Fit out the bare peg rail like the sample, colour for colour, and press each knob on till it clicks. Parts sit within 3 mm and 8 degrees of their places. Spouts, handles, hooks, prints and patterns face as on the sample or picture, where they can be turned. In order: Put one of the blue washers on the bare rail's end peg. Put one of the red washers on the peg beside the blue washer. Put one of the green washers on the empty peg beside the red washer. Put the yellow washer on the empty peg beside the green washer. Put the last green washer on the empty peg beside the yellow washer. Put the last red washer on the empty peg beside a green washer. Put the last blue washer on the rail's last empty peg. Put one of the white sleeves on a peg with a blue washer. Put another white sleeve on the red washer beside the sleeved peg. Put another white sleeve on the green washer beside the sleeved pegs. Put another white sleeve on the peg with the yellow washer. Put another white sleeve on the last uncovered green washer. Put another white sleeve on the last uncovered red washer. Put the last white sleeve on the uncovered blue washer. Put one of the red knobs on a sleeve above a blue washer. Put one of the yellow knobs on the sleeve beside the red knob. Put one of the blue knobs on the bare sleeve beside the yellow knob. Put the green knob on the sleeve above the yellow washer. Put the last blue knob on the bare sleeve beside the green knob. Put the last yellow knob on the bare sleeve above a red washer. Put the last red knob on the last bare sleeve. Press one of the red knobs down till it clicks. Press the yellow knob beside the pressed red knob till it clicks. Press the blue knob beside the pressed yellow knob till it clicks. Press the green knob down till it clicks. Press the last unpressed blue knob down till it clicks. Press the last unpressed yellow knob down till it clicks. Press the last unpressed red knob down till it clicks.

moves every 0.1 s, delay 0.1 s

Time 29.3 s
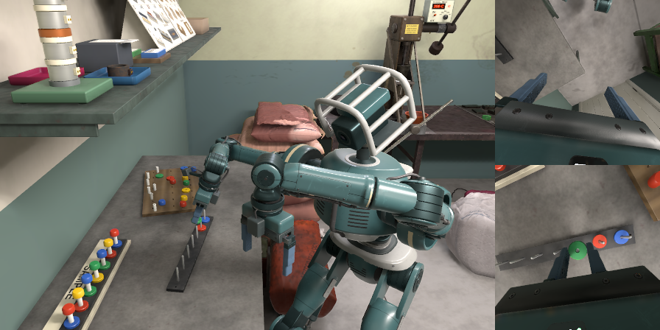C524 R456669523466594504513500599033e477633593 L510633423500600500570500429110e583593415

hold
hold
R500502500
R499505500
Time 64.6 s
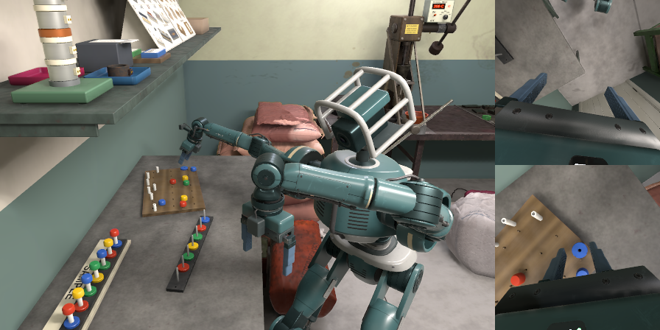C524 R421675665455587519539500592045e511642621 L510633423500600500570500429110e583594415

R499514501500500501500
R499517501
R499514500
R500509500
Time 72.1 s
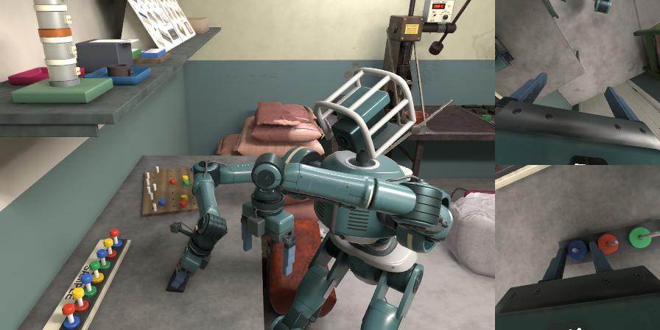C524 R449686468451587507513500599045e464635538 L510634423500600500570500429110e583594415

R499465503499500500500e500484505
R495464512499501498500e500483512
R490470525500503496496
R485484537499504494500
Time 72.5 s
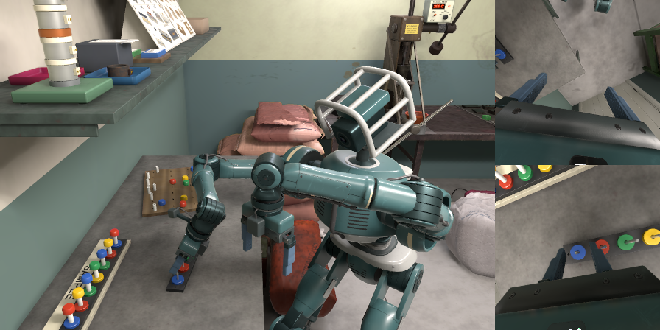C524 R447673471452587506514500599045e464629541 L510633423500600500570500429110e583594415

R482495544499504493495
R480502548499504493500
R480503548499504493497
R481504547499504493500
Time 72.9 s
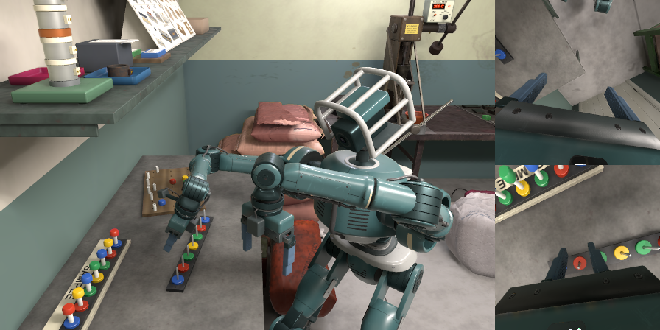C524 R440669488460592507520500598039e464629558 L510633423500600500570500429110e583594415

R481503547498505493500
R481503547498505493500
R481503548499504492495
R481503548499504492500
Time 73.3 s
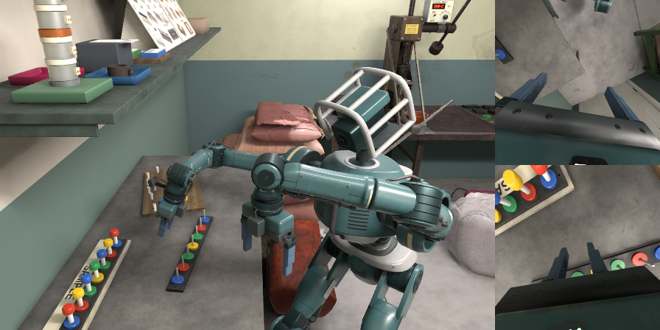C524 R432670509471595507526501597036e468631576 L510633423500600500570500429110e583594415

R480503548498505493500
R480503547498505494500
R480503548498504493495
R480502547498504493500
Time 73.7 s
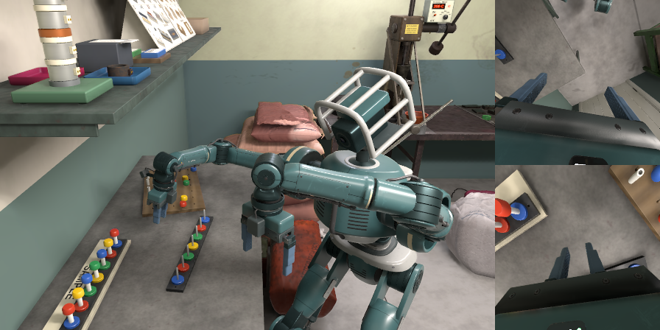C524 R423672529482598506532500595031e473633587 L510633423500600500570500429110e583594415

R480503547498505493500
R480503548498505493500
R481503547497504493495
R482503544497504494500
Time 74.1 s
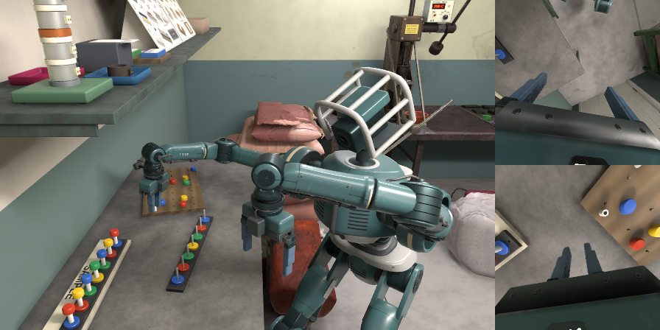C524 R414673550493600503539500592026e476634592 L510633423500600500570500429110e583594415

R484504539498504495500
R490507525499502497500
R495510511
R498507503
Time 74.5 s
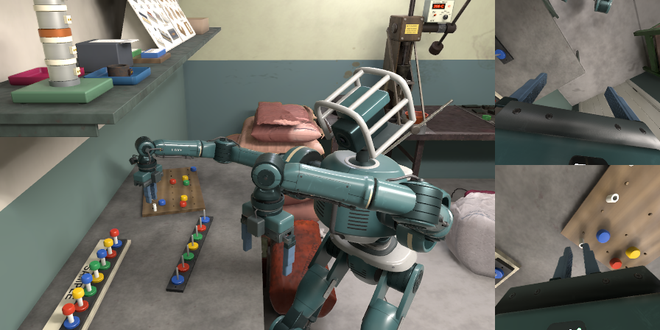C524 R407675565500600499543500590021e476634592 L510633423500600500570500429110e583594415

hold
R500500500
hold
hold
R504501499
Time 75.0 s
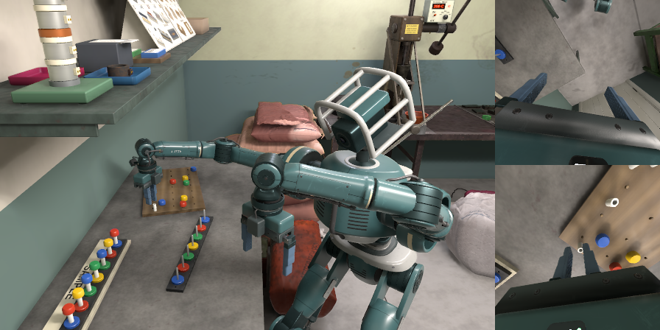C524 R407677566500600500543500590021e476635592 L510633423500600500570500429110e583594415

R507503499
R506508500
R504513500
R502514500
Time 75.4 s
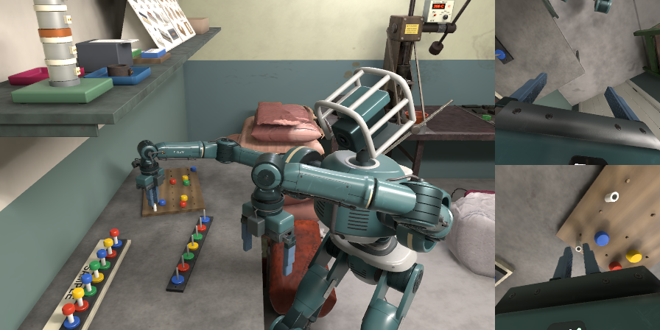C524 R409678566500600500543500590021e477635594 L510633423500600500570500429110e583594415

R501510500
R500505500
R500502500
hold
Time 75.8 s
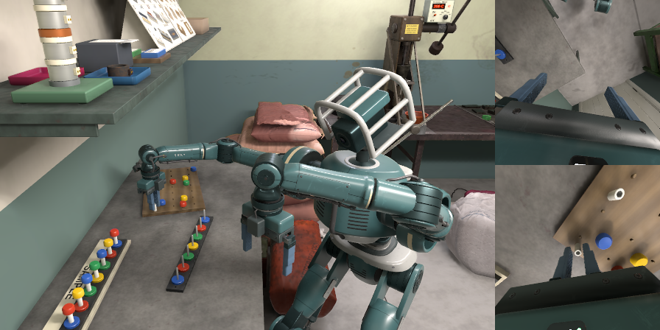C524 R409683566500600500543500590021e478636595 L510633423500600500570500429110e583594415

R500500500500500500487
hold
hold
hold
R500499500
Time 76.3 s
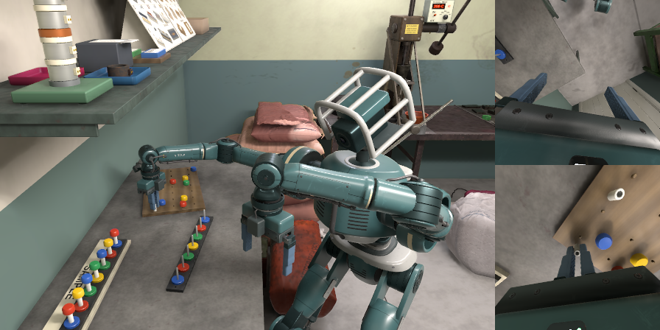C524 R409683566500600500543500590011e478636595 L510633423500600500570500429110e583594415

R501494499
R504488498
R515483495
R527480491
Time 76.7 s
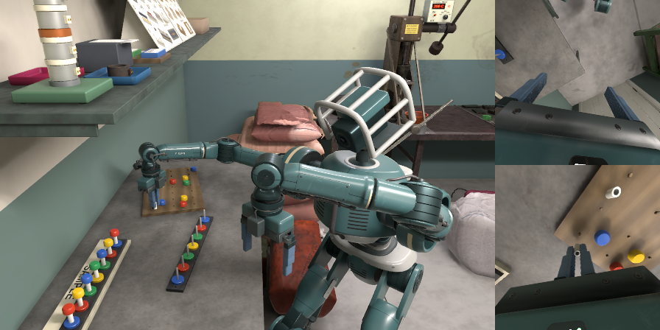C524 R411679565500600500543500590011e478635596 L510633423500600500570500429110e583594415

R539483487
R547488484500501500500
R551490484
R551491483e518505517 Le500499500
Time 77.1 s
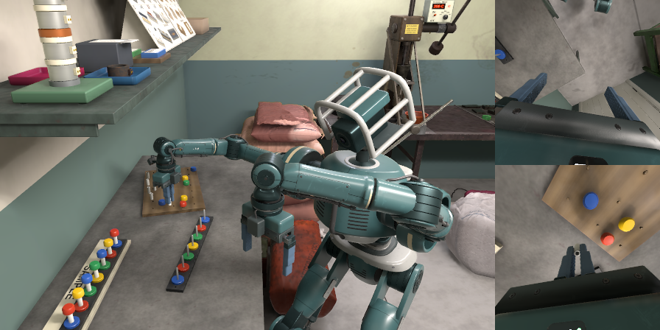C524 R429673560499600500543500590011e485635604 L510633423500600500570500429110e583594415

R550491483
R549491483
R547492484
R541494486
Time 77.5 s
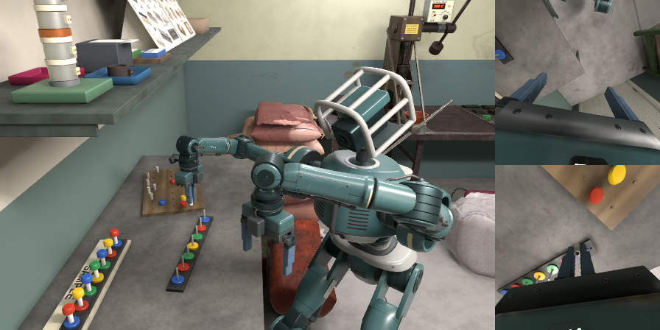C524 R450669553500600500543500590011e492637610 L510633423500600500570500429110e583594415

R527501491499500500500
R514507495
R505506498
hold
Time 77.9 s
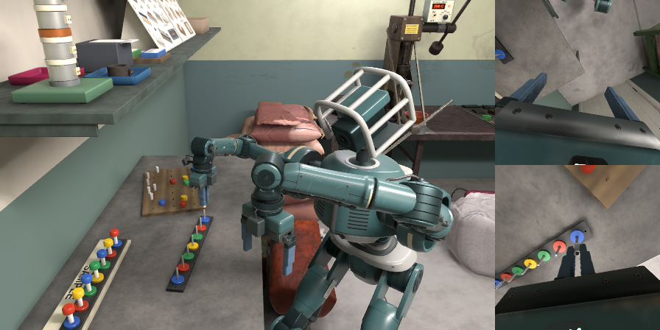C524 R460669550499600500544501590011e495637612 L510633423500600500570500429110e583594415

hold
R499503500
R498506500
R498507500
R499507500
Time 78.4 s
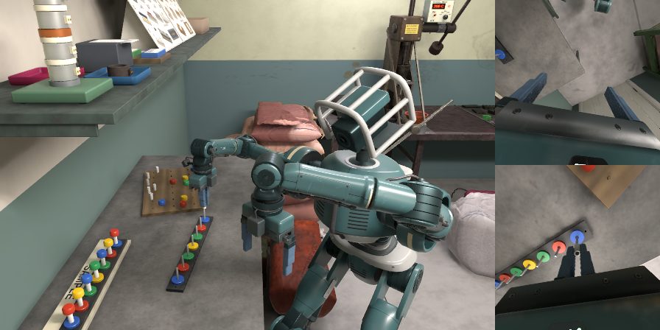C524 R460671550500600500543500590011e495637612 L510633423500600500570500429110e583594415

R500511500
R500516500
R500518500
R500517500
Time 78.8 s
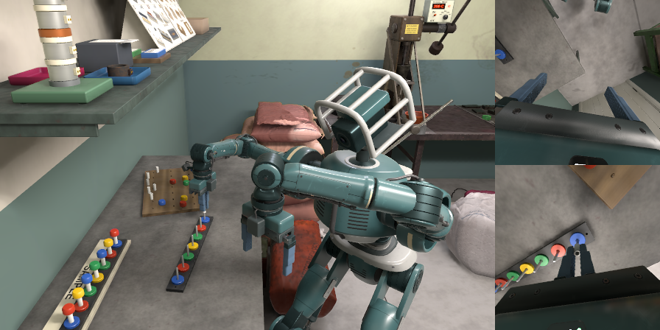C524 R460675549500600500543500590011e496637613 L510633423500600500570500429110e583594415

R500514500
R500509500
hold
R500501500
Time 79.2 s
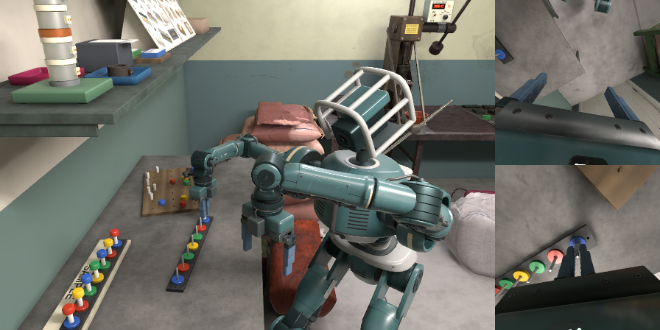C524 R460682549500600500544501590011e497637614 L510633423500600500570500429110e583594415

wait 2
R500500500501499500510
R500499500
R500494500
R500487500e498503498
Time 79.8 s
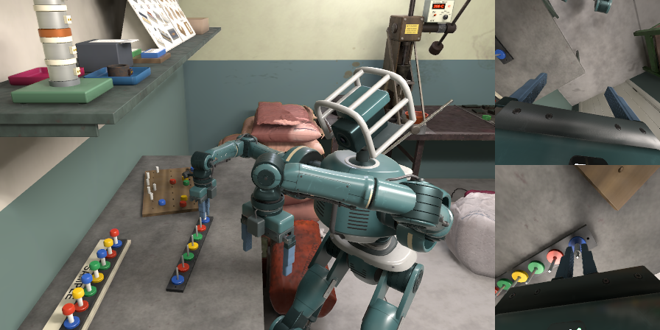C524 R460682550500600500543500590020e497637614 L510633423500600500570500429110e583594415

R497475502e495504496
R490468506
R477476516500501499500
R465489525
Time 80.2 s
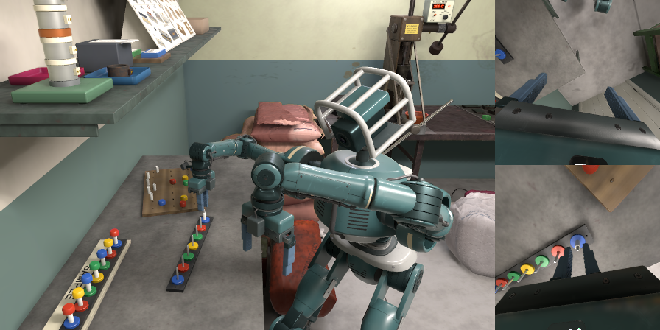C524 R458672551499600500543500590021e495638612 L510633423500600500570500429110e583594415

R458498530
R456503530
R455504530
R455504531
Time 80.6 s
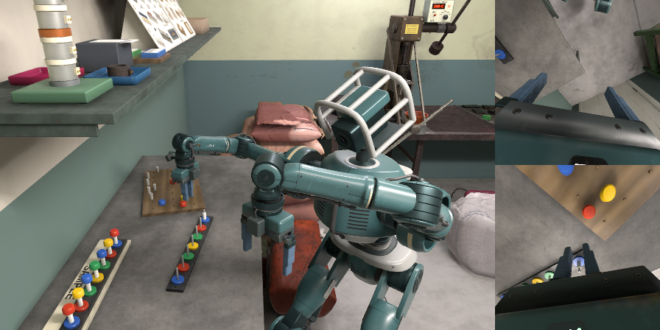C524 R443669561501600500543500590021e493637611 L510633423500600500570500429110e583594415

R455504531
R455505531
R455505530
R456504530
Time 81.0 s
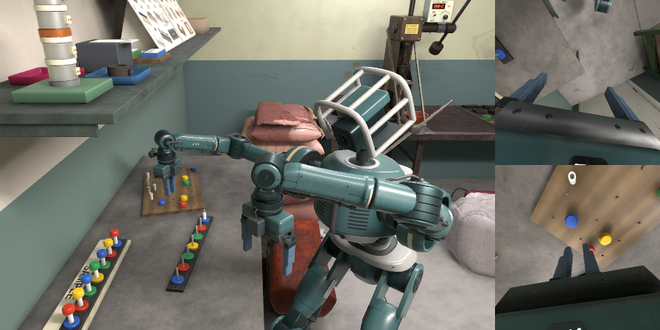C524 R422671575501600500543500590021e487635606 L510633423500600500570500429110e583594415

R459504528
R464506524501499500500
R476509516
R488510508501500501500
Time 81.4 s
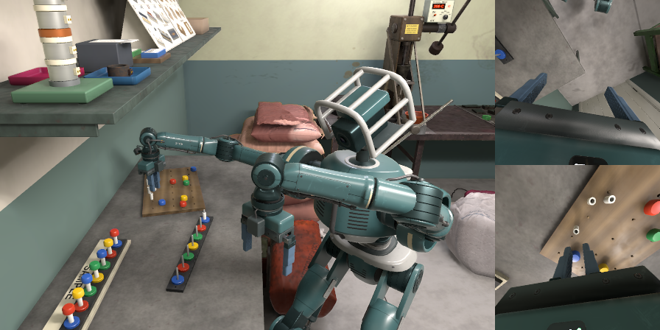C524 R404673587501600500543500590021e477634593 L510633423500600500570500429110e583594415

R496507504
hold
hold
R499500500
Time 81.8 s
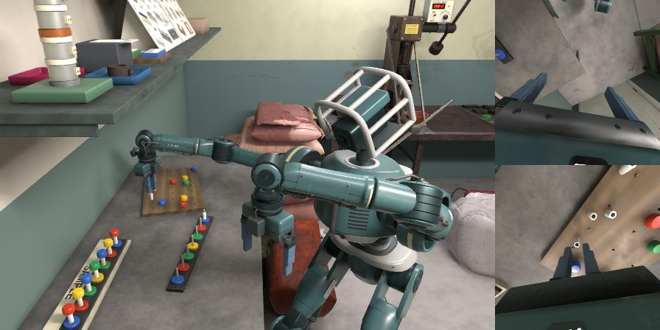C524 R401676589500600500543500590021e475634591 L510633423500600500570500429110e583594415

hold
hold
R499503500
R499507500499500500500
R499512500
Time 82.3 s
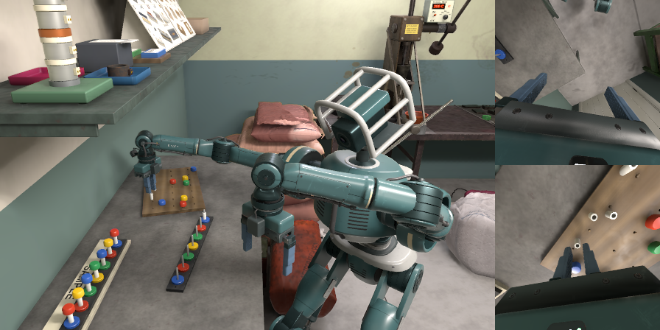C524 R401676589500600501543500590021e475634590 L510633423500600500570500429110e583594415

R499515501
R499513501
R500508500
hold
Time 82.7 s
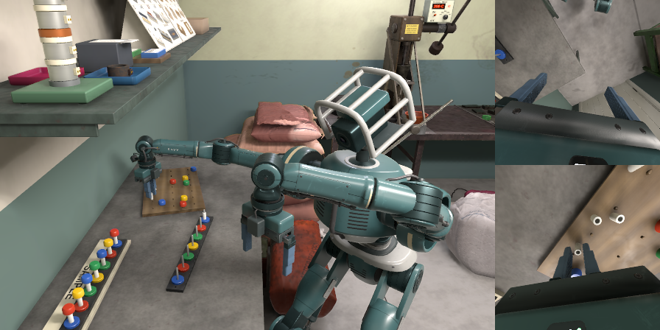C524 R400682589500600500543500590021e475635591 L510633423500600500570500429110e583594415

R500501500
hold
R500500500500500500487
hold
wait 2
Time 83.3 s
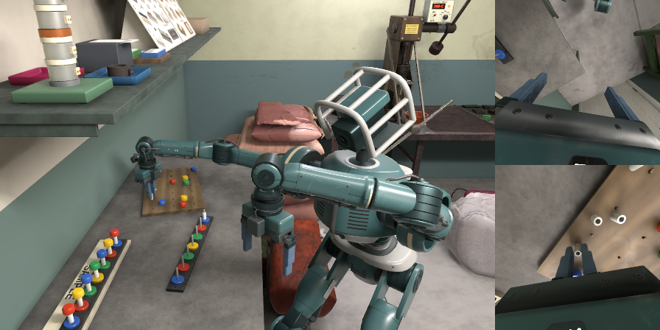C524 R400683589500600500543500590011e475635591 L510633423500600500570500429110e583594415

hold
hold
R501497499
R501491499
R506484494
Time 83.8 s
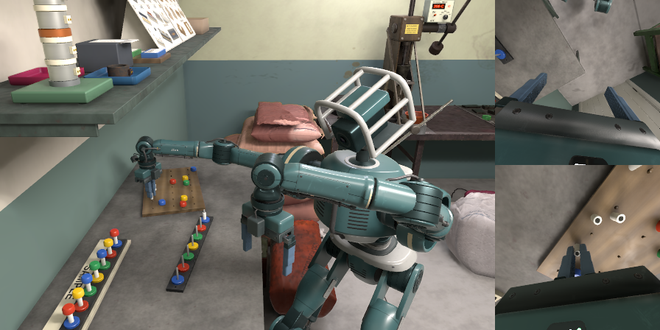C524 R401682589500600500543500590011e475635591 L510633423500600500570500429110e583594415

R515479484
R526481475
R534487468
R539493464500500500500
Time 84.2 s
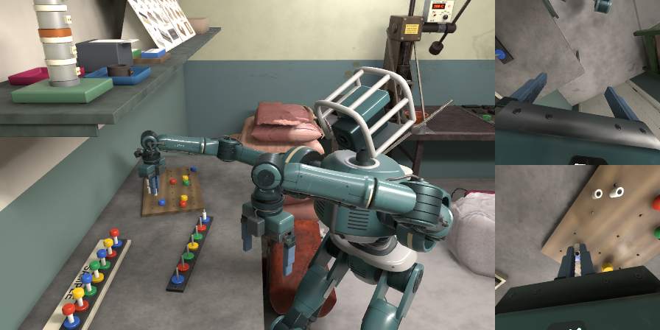C524 R409674581500600500543500590011e479635597 L510633423500600500570500429110e583594415

R540494462
R540495462
R541495462e508504508 Le500500500
R540494462
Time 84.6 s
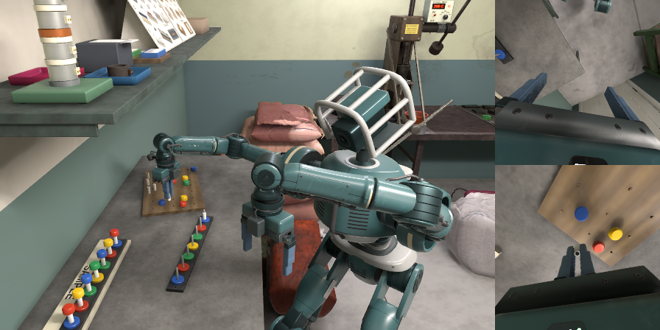C524 R426671565499600500543500590011e486635605 L510633423500600500570500429110e583594415

R539493461
R540495461
R540495462500500500500
R539495463
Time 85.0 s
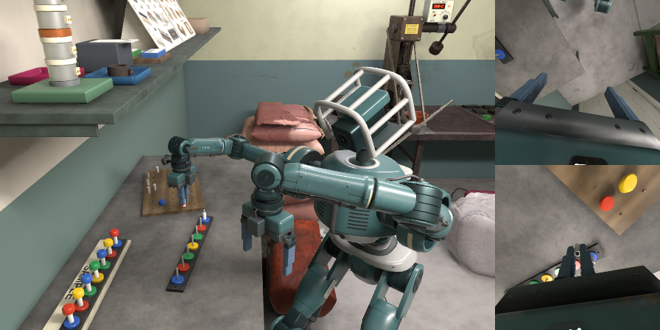C524 R441669551500600500543500590011e487636606 L510633423500600500570500429110e583594415

R536495465
R527499473
R515506485
R507509493499500499500
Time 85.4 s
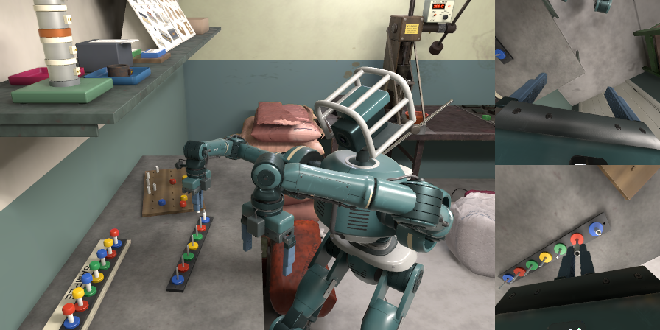C524 R457668537499600501543500590011e484635603 L510633423500600500570500429110e583594415

hold
hold
hold
R499502501
R499505501
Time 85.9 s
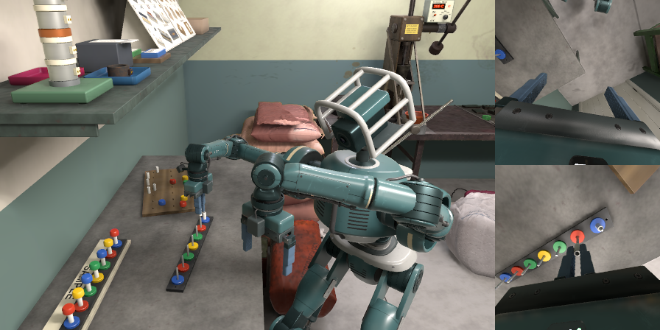C524 R458670536500600500543500590011e484635603 L510633423500600500570500429110e583594415

R499507500
R500508500
R500511500
R500515500
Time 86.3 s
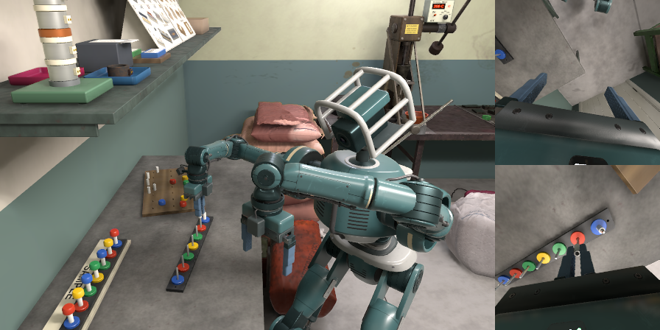C524 R458672536500600500543500590011e485635603 L510633423500600500570500429110e583594415

R499518500
R500517500
R500513500
R500509500
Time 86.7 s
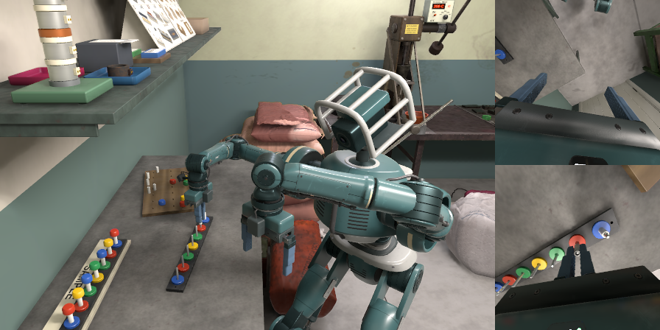C524 R458679536500600500543500590011e486635604 L510633423500600500570500429110e583594415

R500504500
hold
hold
R500500500500500500510
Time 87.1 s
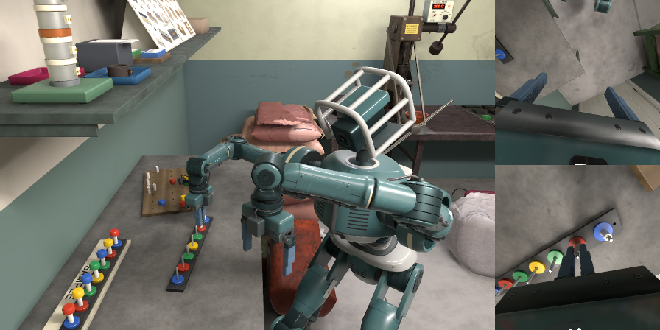C524 R458681536500600500543500590011e486635605 L510633423500600500570500429110e583594415

hold
hold
hold
R500497500
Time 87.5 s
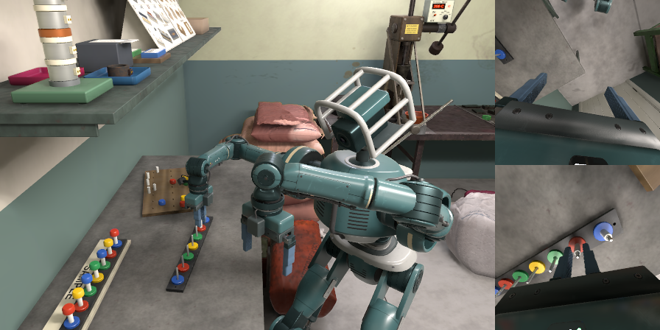C524 R458682536500600500543500590021e486635605 L510633423500600500570500429110e583594415

R500491500
R499481501
R498471502500499500500
R492469510501497501500
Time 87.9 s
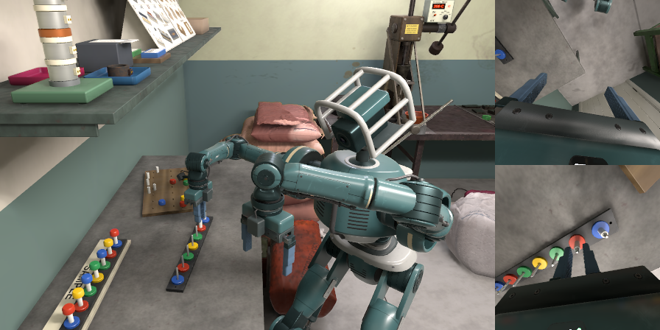C524 R458677536500600500543500590021e486635604 L510633423500600500570500429110e583594415

R483477523502494503500
R475488533502491504500
R471497537502489504500e513504513
R470502538502489505500e513505513
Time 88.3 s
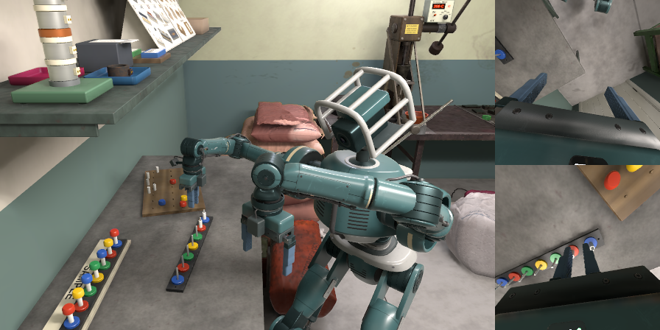C524 R451667545496600501535500594021e488635606 L510633423500600500570500429110e583594415

R470503539501489505500e514505512
R470503539501489505500e513504510 Le500500500
R470503539502489505500
R470503538501489506500
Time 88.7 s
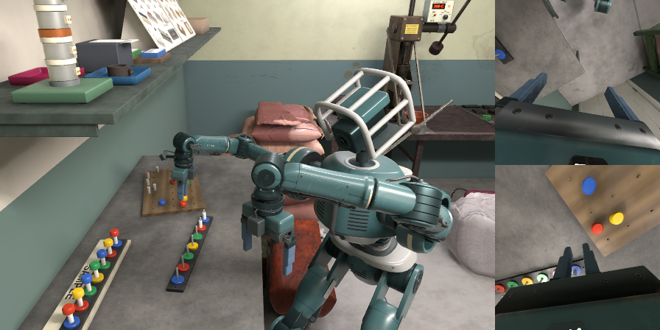C524 R436669563488599502517500598021e493637611 L510633423500600500570500429110e583594415

R471503538501489506500
R471503538501489505500
R470503539501489505500
R470503538500488505500e501503501 Le500500499
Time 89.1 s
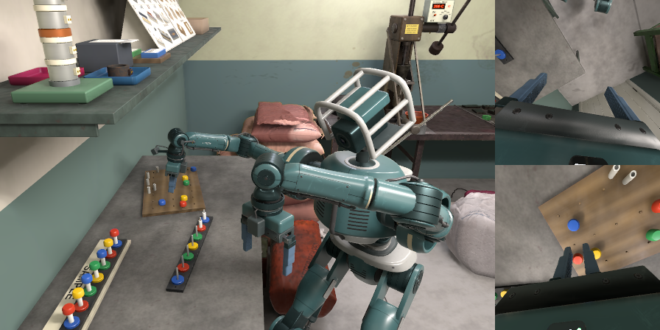C524 R423670580480598500501500600021e497637614 L510633423500600500570500429110e583594415

R470503538500488506500e498505498
R469503537499489506500e495501497
R470503537499489505500e491498494
R471504536499489505500
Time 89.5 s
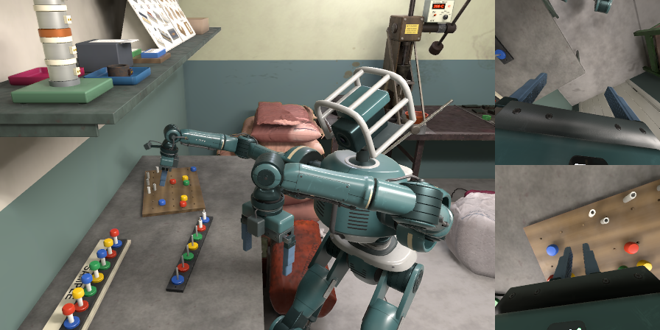C524 R410671596473596495485501599021e496638613 L510633423500600500570500429110e583594415

R472504532499490505500
R479506524500493504500
R488509512500496503500
R495508504
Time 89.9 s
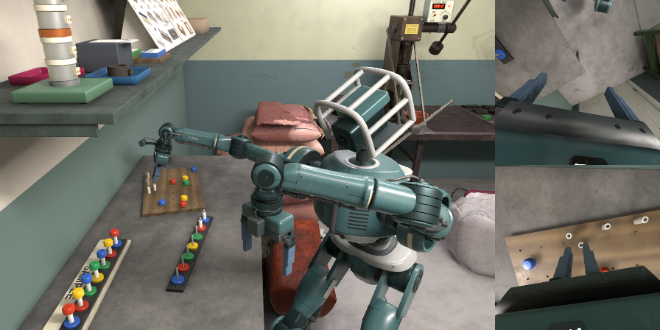C524 R400673609468594491473500596021e491637609 L510633423500600500570500429110e583594415

R498504501
hold
hold
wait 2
R500503500
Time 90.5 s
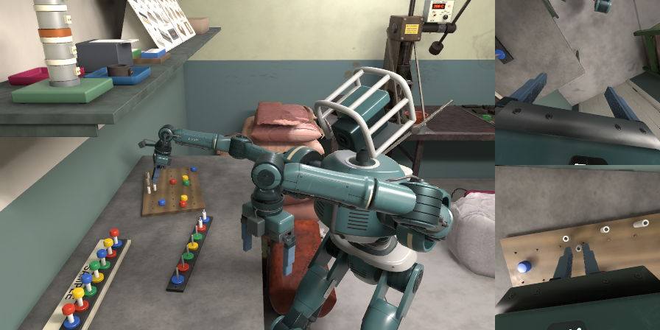C524 R399675609467594490472500596021e491637609 L510633423500600500570500429110e583594415

R500506500
R500511500
R500514500
R499512500500499500500
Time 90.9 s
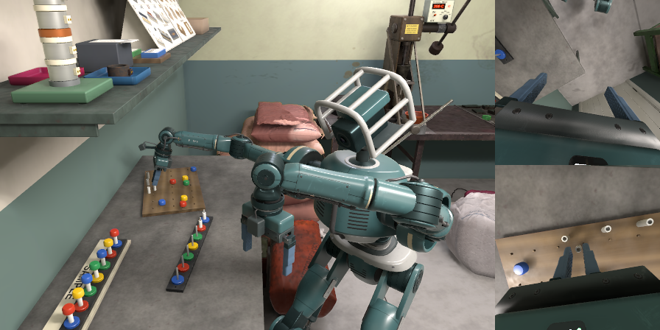C524 R399679609467594490472500596021e491637609 L510633423500600500570500429110e583594415

R500508499
hold
R500501500
hold
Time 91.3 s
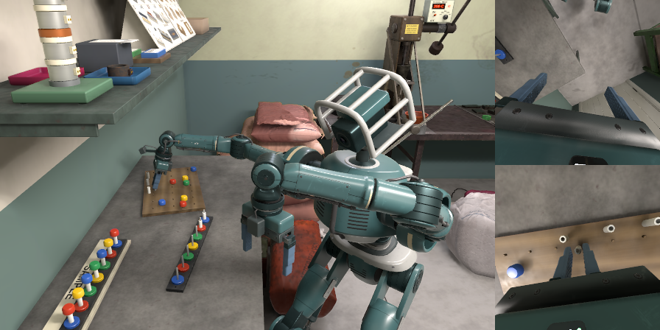C524 R399682609467594490471500596021e491637609 L510633423500600500570500429110e583594415

R500500500500500500488
hold
hold
hold
R500496499
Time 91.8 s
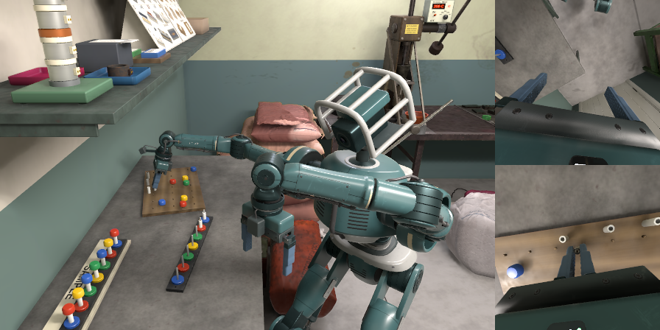C524 R399682609467594490471500596011e491637609 L510633423500600500570500429110e583594415

R500490499500500500497
R505485491
R514483479
R522485467e518505512
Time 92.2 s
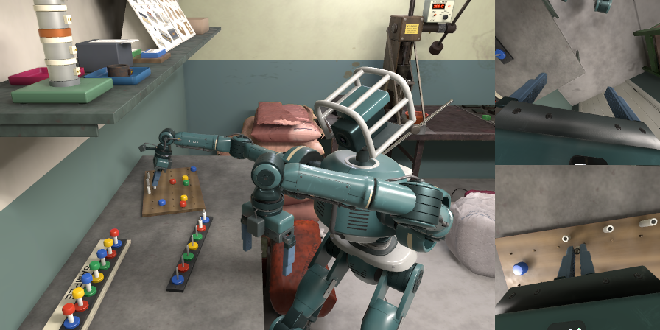C524 R399678608467594490471500596011e492637610 L510633423500600500570500429110e583594415

R526490459e517505512
R528494455e516505510
R530495454
R530495453
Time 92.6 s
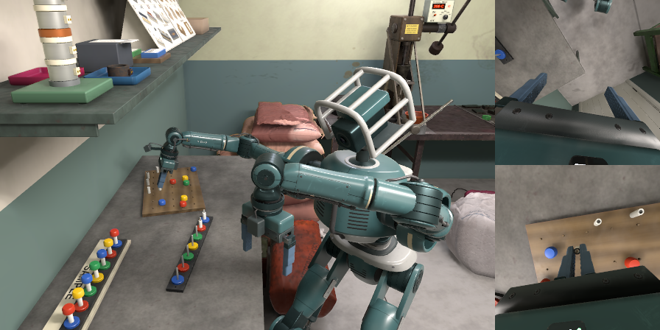C524 R410673591467594490471500596011e499638615 L510633423500600500570500429110e583594415

R530495453
R530495452
R530495453e497502498
R529495453499500500500
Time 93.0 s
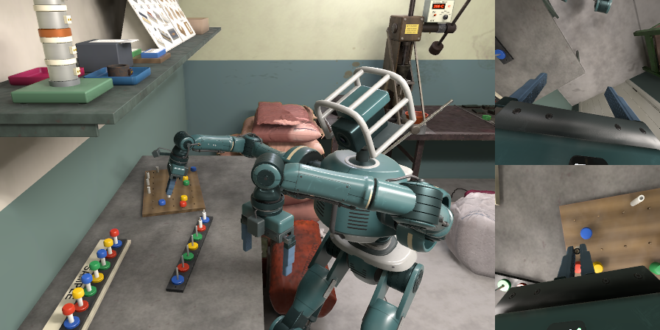C524 R424671571467594491471500596011e502638617 L510633423500600500570500429110e583594415

R529495452
R530495452
R530495453
R530494453500500500500
